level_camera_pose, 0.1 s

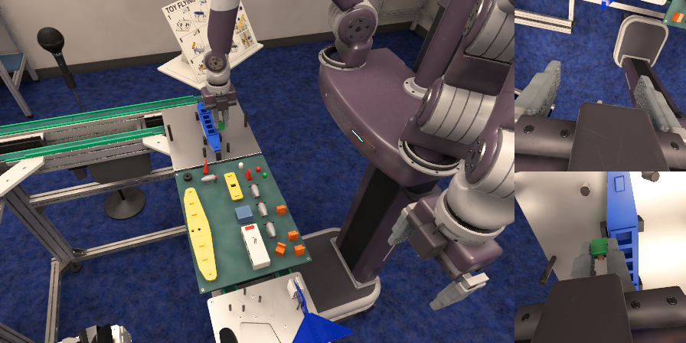R -93 675 798, 0 100 -1, -95 0 -32, 19. L 256 451 215, 0 100 0, -32 0 95, 94. Base. Camera 1685, 2 75 66, 100 -3 0
R477669450500600499405500468019 L564613304500600500468500595094 B500500500

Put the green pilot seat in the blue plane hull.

R469669461500600500405500468009
